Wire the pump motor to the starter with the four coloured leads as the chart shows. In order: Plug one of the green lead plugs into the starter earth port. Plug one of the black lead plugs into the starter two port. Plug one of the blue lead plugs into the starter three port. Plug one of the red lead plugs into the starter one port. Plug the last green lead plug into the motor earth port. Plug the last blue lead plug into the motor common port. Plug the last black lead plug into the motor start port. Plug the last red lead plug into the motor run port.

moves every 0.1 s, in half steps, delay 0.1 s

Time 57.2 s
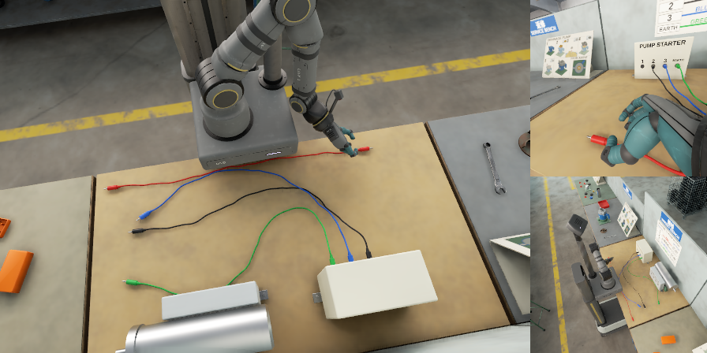C566 R560720370576564509512500401018t514518590i514560591m505537562e508615397

hold
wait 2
R514508499500492500500
R531518501500484500500
R546532500500476500500
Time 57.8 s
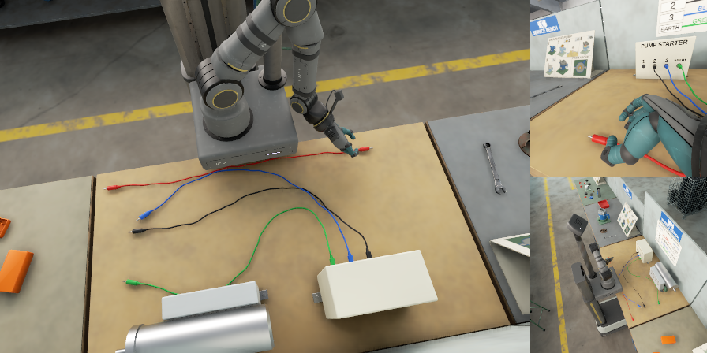C566 R562721370576565511515500401018t514518590i514560591m505537562e509616397

R547538501500476500500e539542497
R538542500502480499500
R527540499502484499500t500503500i500497500
R514536499t500505500i500495500
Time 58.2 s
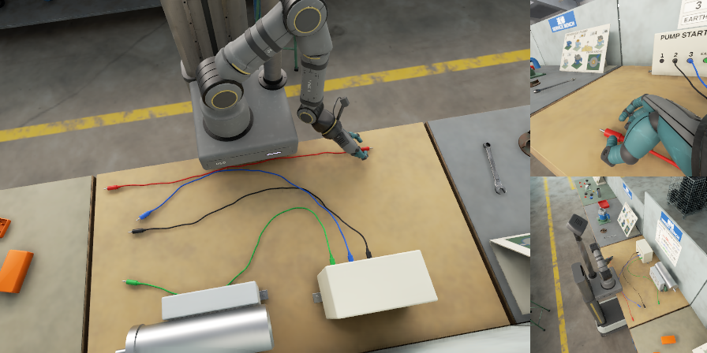C566 R569728371574564521527500404017t514518590i514560591m505537562e515623396

R506528498
R502518499i500495500
Rt500502500i500495500
R499502498t500502500i500495500
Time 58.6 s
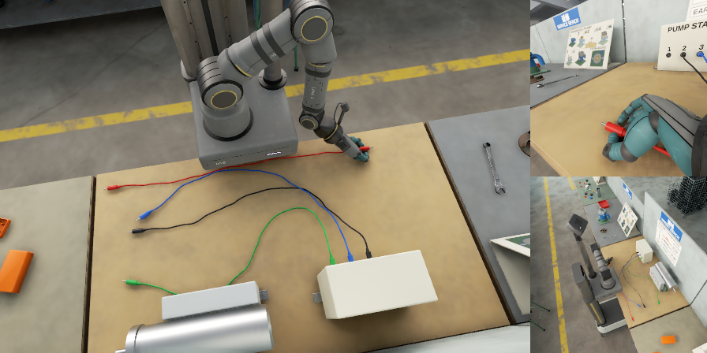C566 R570731371574564522529500404009t515523590i515553592m505537562e518626396

Rt500503500i501495500
Rt500503500i501495500
R499502498500500500500t500498500i501495500
Rt500499500i500499500
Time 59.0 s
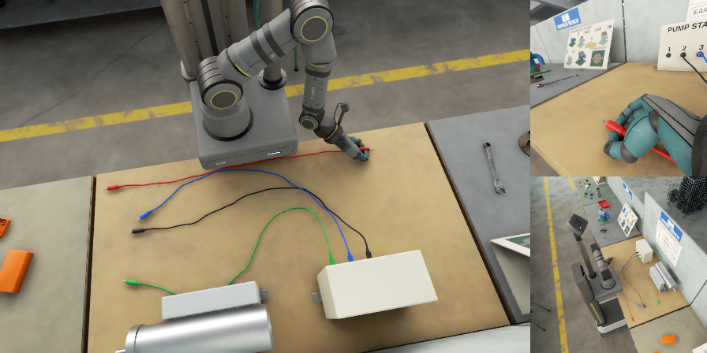C566 R570731371573564522529500404006t515524591i516549592m505537562e518626396

Rt500504498i500497498m500500499
Rt500510496i501494495m500500497
R499498498t501511495i502492494
R499486498i502492495
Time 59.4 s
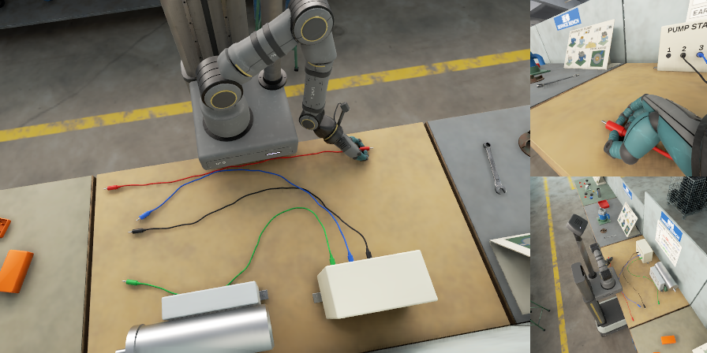C566 R570731371573564522529500404004t515526590i516547591m505538560e518627396

R499470498t501511496i502491496m500500497
R499454498t500507497i500494497
R499446498t500507498m500500498
R497460500t501506498i499493496m500500498
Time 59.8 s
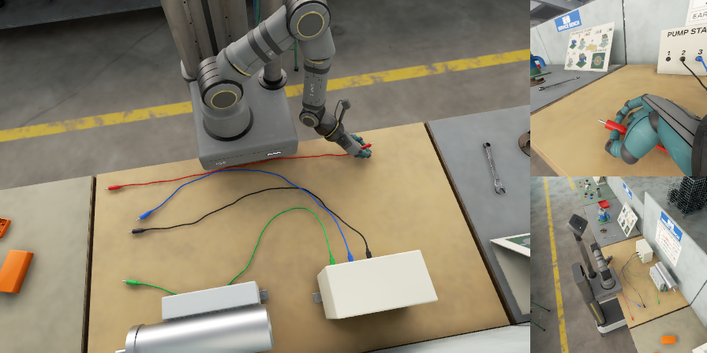C566 R570726371573564522529500404003t514527589i516548592m505538557e514621395

Rm500500498
hold
Rt501504499i500495497m500500498
R499498498t501503499i500496497m500500498
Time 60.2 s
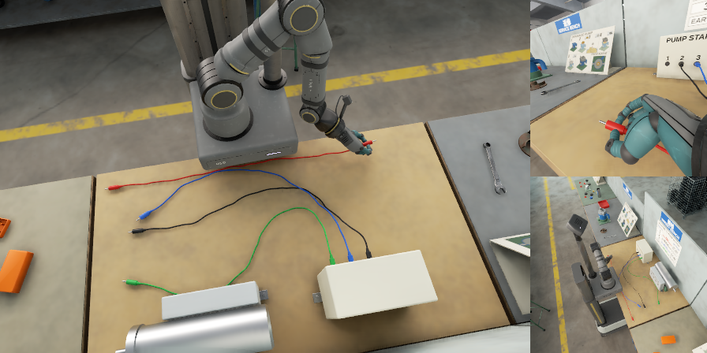C566 R570723371573564522529500404003t515527590i516548592m505538554e512619395

Rm500500498
hold
Ri500496498
B500504500
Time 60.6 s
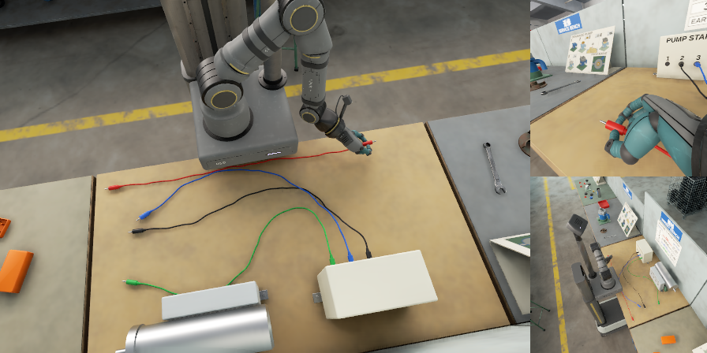C566 R570723371573564522529500404004t515526590i516548591m505538553e512619395

B500516500
B501530500
B501536500
B501529499
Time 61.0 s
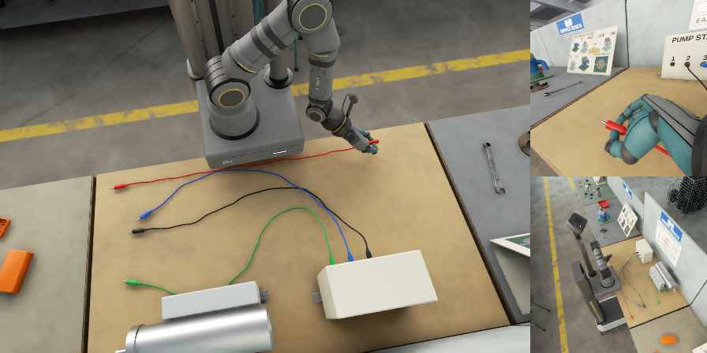C566 R581723373573564522529500404004t515526590i515548591m505538553e521619396

hold
hold
hold
hold
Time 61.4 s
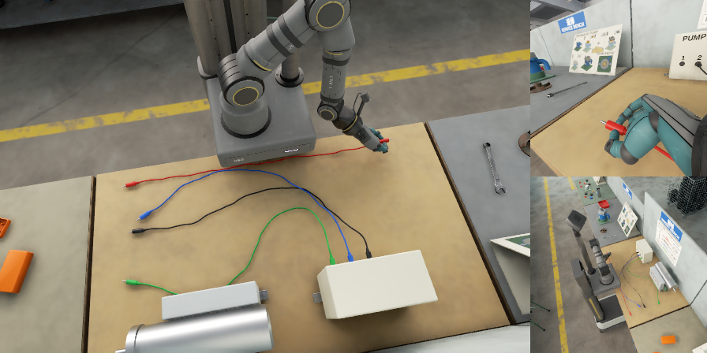C566 R582723373574564522529500404004t515526590i515548591m505538553e525618396

hold
hold
hold
R495474481500504500500t501505499i501494497
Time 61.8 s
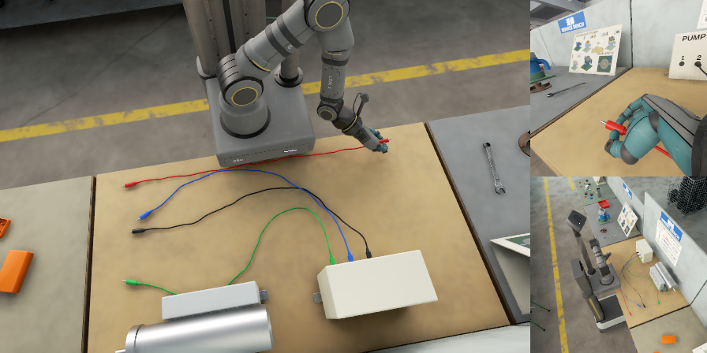C566 R583723373574564522529500404004t515526590i515548591m505538553e525619397

R490450462501510502500t502508497i502491495
R483432437501522502500t501510496i502490494
R481430424502532503500t501511496i502489494
R479442422504540505500
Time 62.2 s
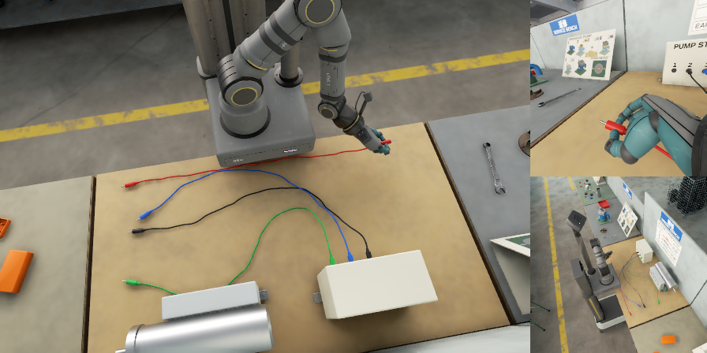C566 R581714365575565515519501402003t515527590i516547591m505538553e518611393

R479454425504544505500
R478466430504546505500t502510496i502489493
R481474434502548506500
R482480438504548505500
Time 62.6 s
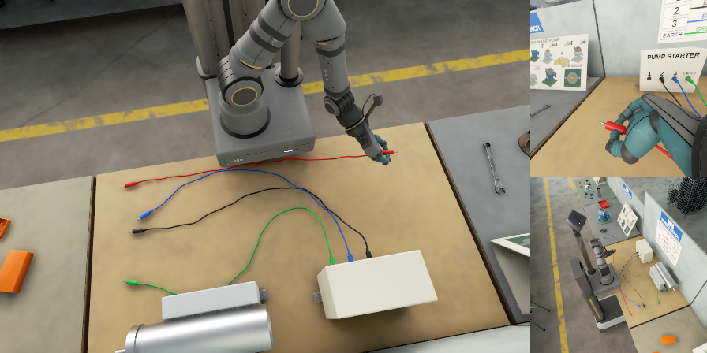C566 R578707352574567497494503400002t514527590i515547592m505538553e512607392

R483484440505548506500
R483488442504548505500e505504506
R484490441504548505500
R484492444502546506500
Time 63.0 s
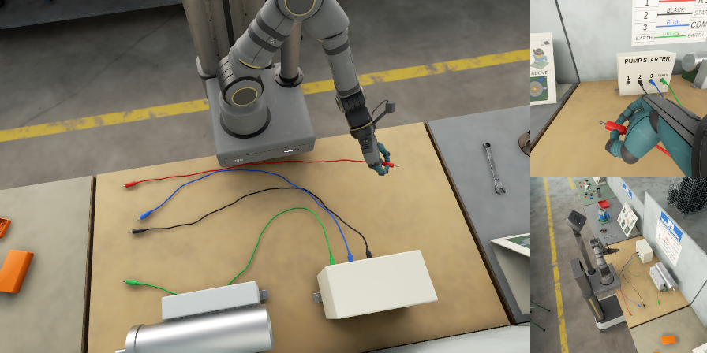C566 R575705341568570477464505407002t514527590i515547592m505538553e512607392

R484494444505546506500
R485496446505546506500
R486496447504548505500
R486498447502548506500
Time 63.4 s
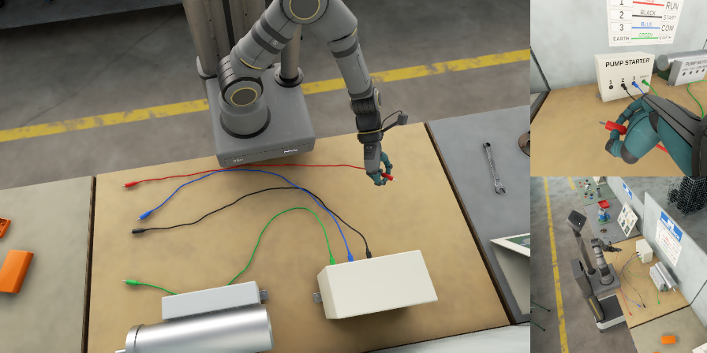C566 R573705333559572464443505418002t514527590i515547592m505538553e515609390

R485498446502548506500
R484500444504548505500
R485500443504546505500
R487500441504546505500
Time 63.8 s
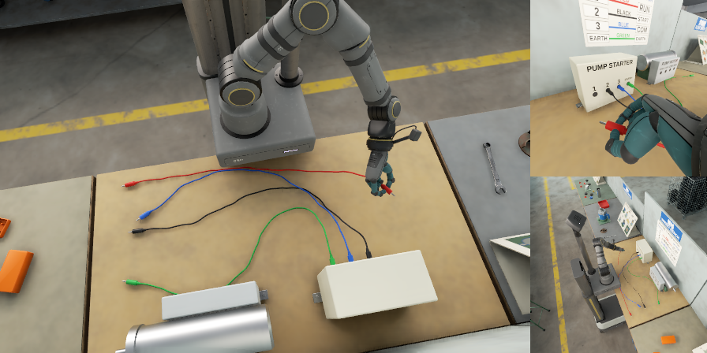C566 R571705323545574450423504436002t514527590i515547592m505538553e520613386

R487500441505546506500
R489502440505546506500
R487504439504546505500e538546465
R489508437504546505500
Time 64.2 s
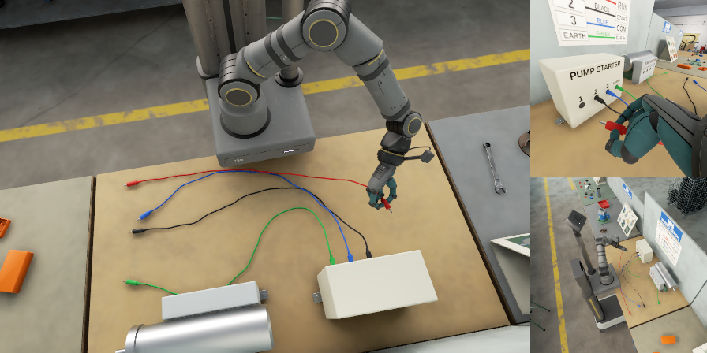C566 R568705312526577442408502462002t514527590i515547592m505538553e526619380

R489512435504544505500
R492522432504540505500
R494534431502532503500
R499544437
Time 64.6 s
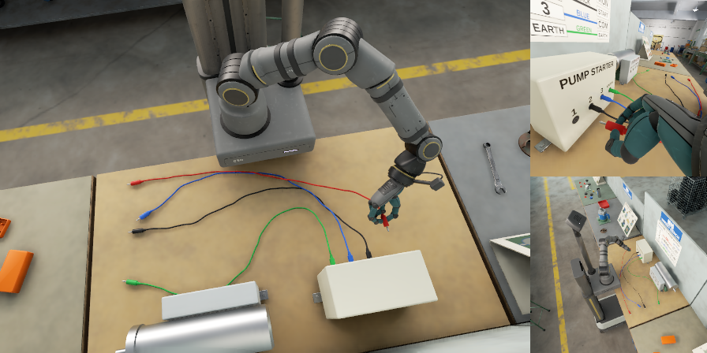C566 R567708302511579439402500482002t514527590i515547592m505538553e532629372

R502546445500508500500t503511495i503488492
R504542456t503510496i503489493e512548460
R503532465
R503518478t502510496
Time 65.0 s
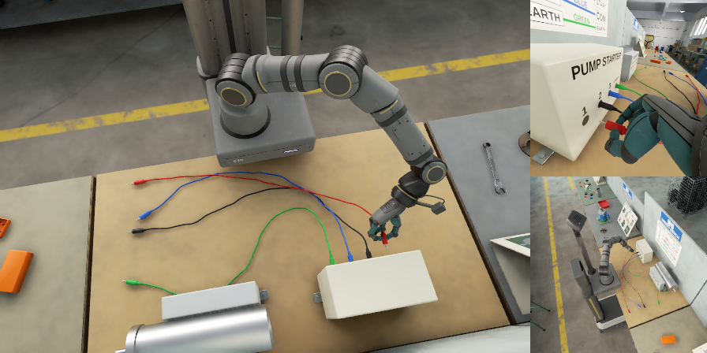C566 R568716294509579439401500486002t515527590i515547592m505538553e534638365

R501508489
hold
hold
hold
hold
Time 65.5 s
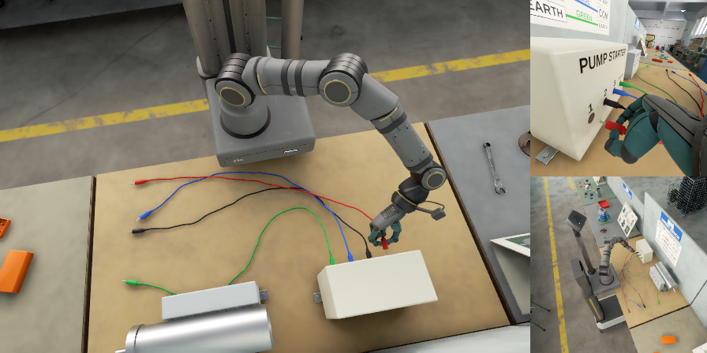C566 R568717293509579439401500485002t515527590i515547592m505538553e535639364

hold
R497500492497496500500
R497500487492492499500
R498500481492492499500
R501498482492494499500
R500500484
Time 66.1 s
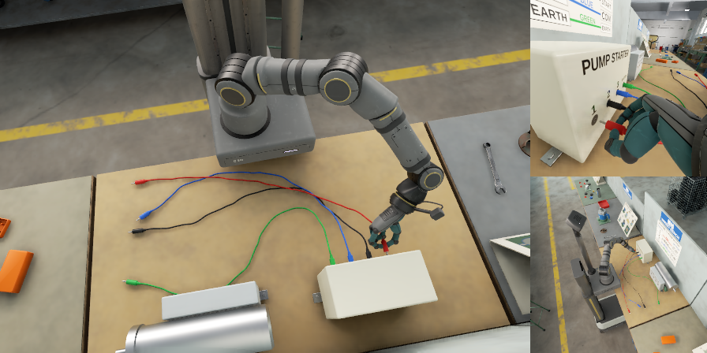C566 R568717290512576436402500481002t515527590i515547592m505538553e535639364

R500500484497498500500
R500498484
R503498485500502500500
R503498485500504500500
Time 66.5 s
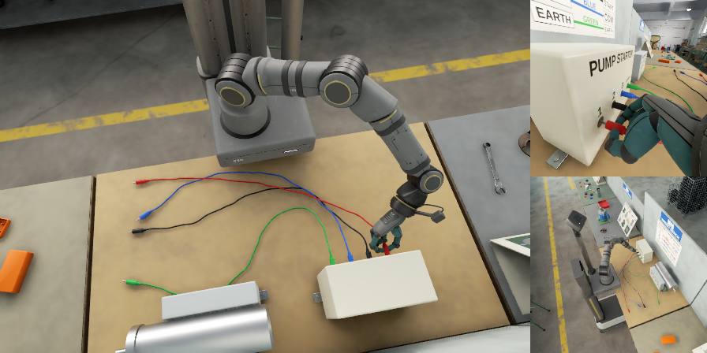C566 R569717288512575435402500481002t515527590i515547592m505538553e535640363

R504500486500506500500t502511496i503488492
R505500483500506500500t502514494i503486490
R505500483t502516493i504484488
R505500481502504499500t503518491i505482486
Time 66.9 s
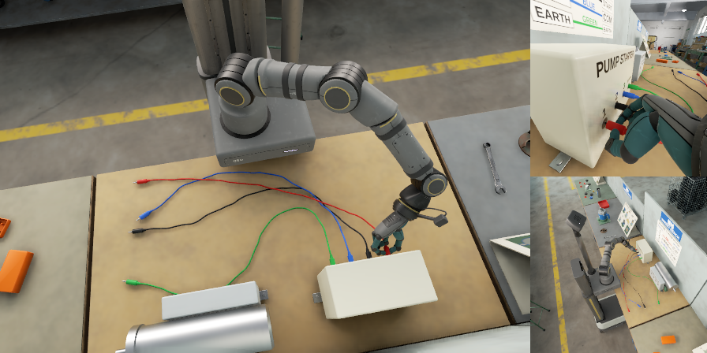C566 R569717287510575435401499485002t514528590i515547592m505538553e535644362

R505498481t504519490i505480484
R505498481t504521488i505478482
R505498481499500498500
R505498481i506478482
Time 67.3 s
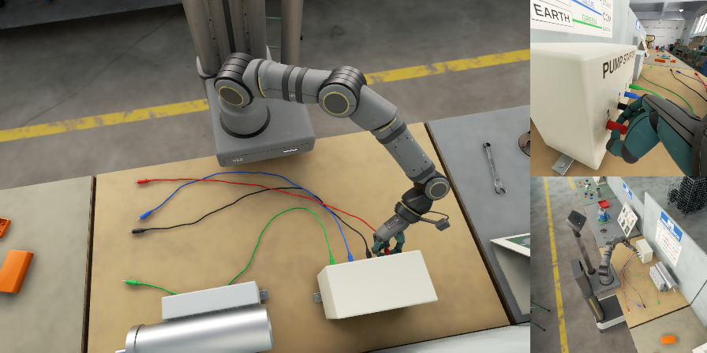C566 R570717285509576435401500486001t513529589i515548592m505538553e535645360

Rt504521487i505478483
R501498492
R497498500
R498500504
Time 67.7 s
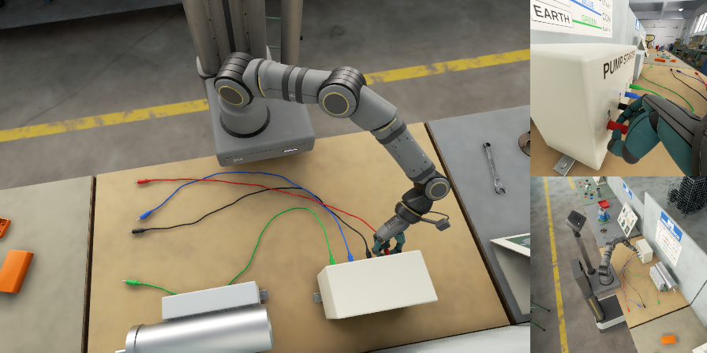C566 R570717285509575435401500486001t513529589i515548592m505538553e535645360

R498500504
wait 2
Rt503518489i504481486m500500499
Rt502514492i503484489
Rt502509495i502488493
Rt502510494i502487492
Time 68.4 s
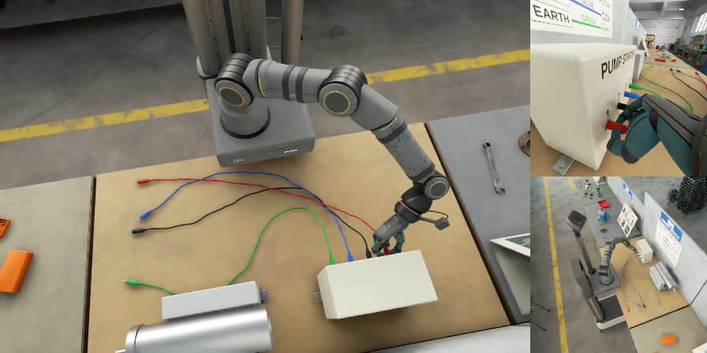C566 R569717286509575435401500486002t514529590i517548593m505538552e535644361

Rt502513493i502485490
Rt502515492i502483488
Rt502517490i503481486m500500501
Rt503519488i504480484
R499498498t502510495i502489493
R499498496t501500500i501500500m500500499
R498498494t500499500i500501500m500500499
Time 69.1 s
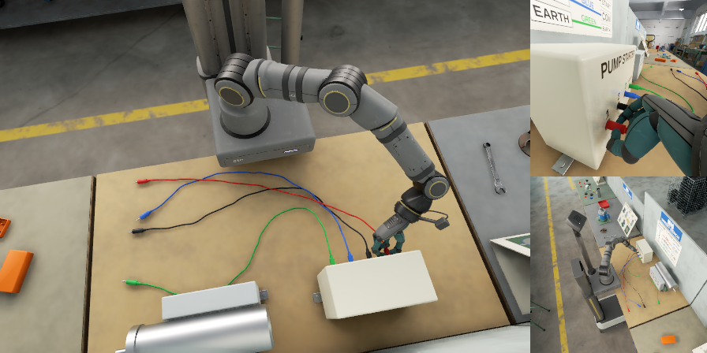C566 R570717286510575435401500486003t514528589i515549593m505538552e535644361

Rt500498500i501501500
R493488498t500498500i500501500
R487470503500502500500t500497500i500502500
R467448510500504500500t500494501i499507499m500499504
R441436519498510501500t500496501i499505499m500499505
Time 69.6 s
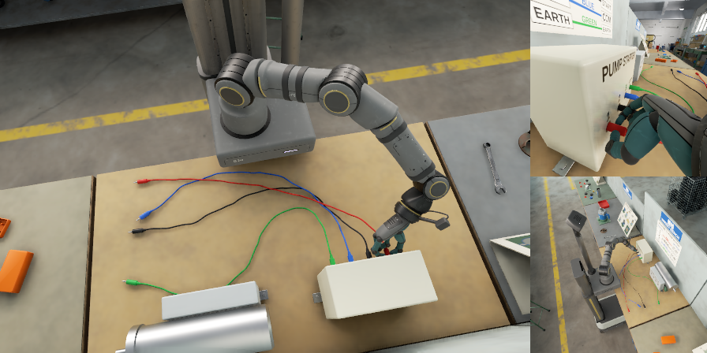C566 R569714286509575435401500486007t514525589i516551593m505538552e534640361

R412434524498514501500t500499500m500500505e468410530
R389444527497518502500t501502500m500500505
R374456528498520501500t500495500i499506499m500500505
R366466527497520502500t499489501i498511500m500500504
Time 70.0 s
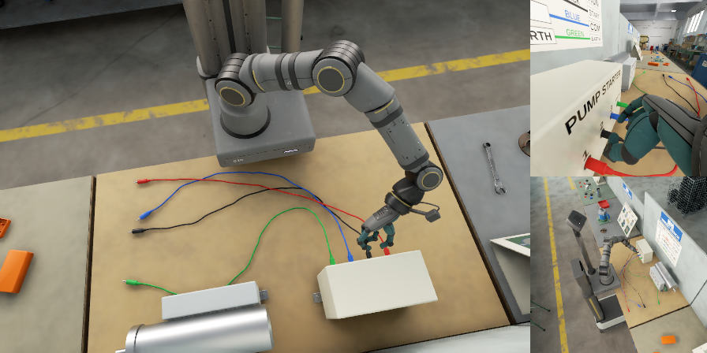C566 R552703290503574433400500495012t514522590i514557592m505537560e528625366

R363474526497522502500i499511500
R362482525497522502500
R361486523497522502500m500500501e455452517
R359490522497522502500e457458513
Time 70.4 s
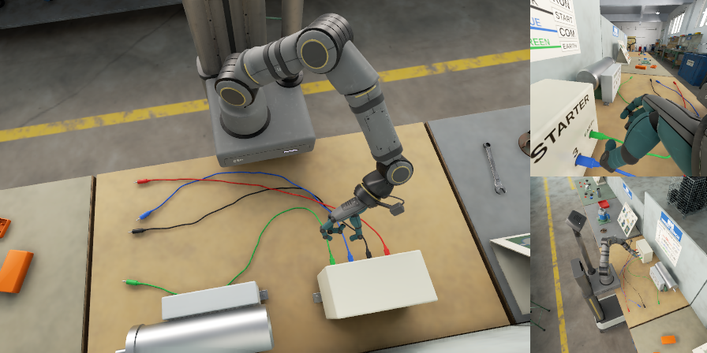C566 R532700293496573432400499505027t513512591i513567592m505537562e519615369

R360492519497522502500t499499500e457462511
R360496516497524502500t500499500e460468504
R359498512497524502500e463474498
R358502507496524501500e467480493
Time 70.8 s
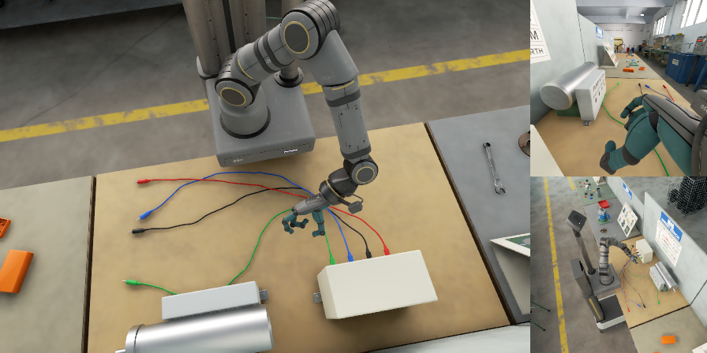C566 R509699296487571431401498517029t513511591i513568592m505537562e513609370

R360504503496524501500e472486487
R359508499496524501500e480494480
R361510492497524502500e488502471
R362514486497524502500e494510464
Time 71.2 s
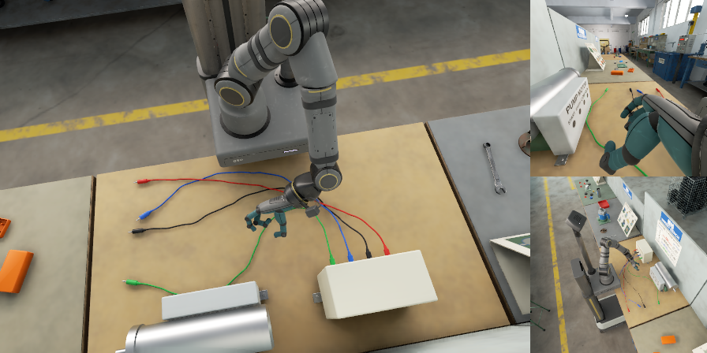C566 R485700296477570432405499530029t513511591i513568592m505537562e508607367

R363518481497526502500e501520453
R363522475496526501500e505530442
R366524468496526501500e505538432
R369528463496524501500e502546422
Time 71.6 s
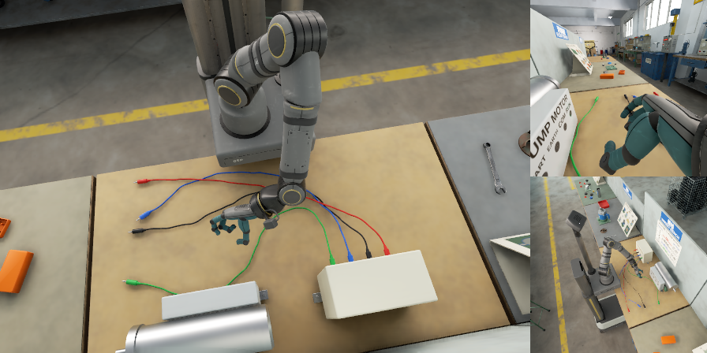C566 R462703293467568435410498544029t513511591i513568592m505537562e509612358

R369532460496524501500e493554417
R371534459496524501500e482560412
R369536460496524501500
R371536462496522501500
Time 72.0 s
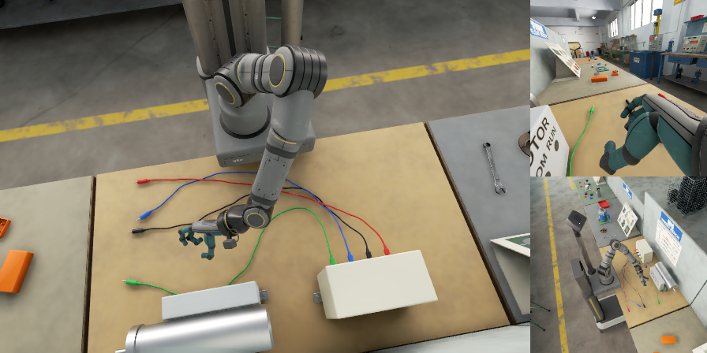C566 R441708286457566438417499556029t513511591i513568592m505537562e507621344

R374538467497518502500
R382538470496516501500
R395536476497512500500
R408532481497510500500
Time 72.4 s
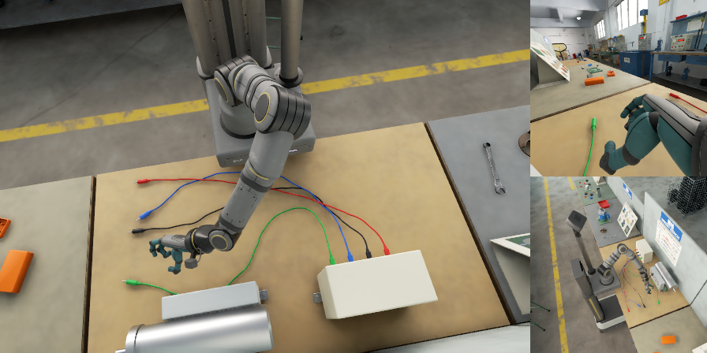C566 R418715280450565442425500566029t513511591i513568592m505537562e498631332

R425528488
R440524491e472538474
R458518495
R478510497500500500500
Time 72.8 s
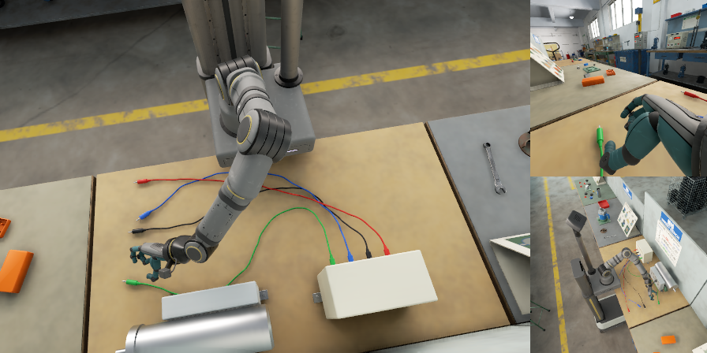C566 R406719278448564443426500568029t513511591i513568592m505537562e492637327

hold
hold
hold
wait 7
R488512484
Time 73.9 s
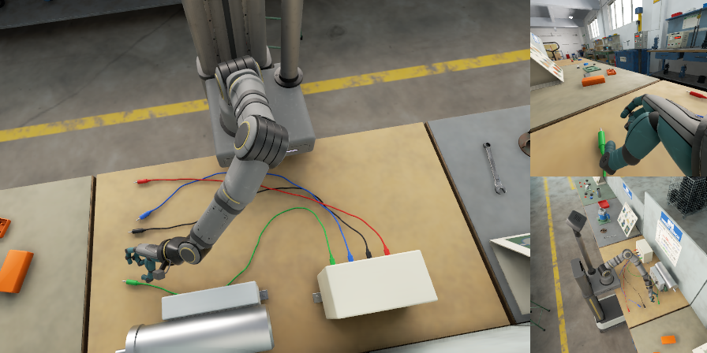C566 R406720278448564444426500568029t513511591i513568592m505537562e492637326

R477526470
R469542464
R471548467
R480546478
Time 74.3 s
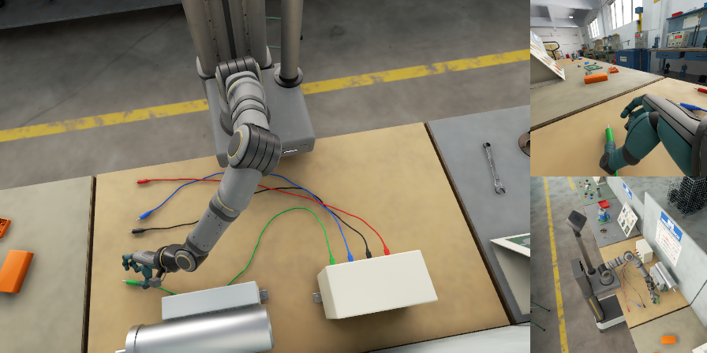C566 R401726272448564444427500568029t513511591i513568592m505537562e487643323

R490538487
R496524495
R500512500
R500504513
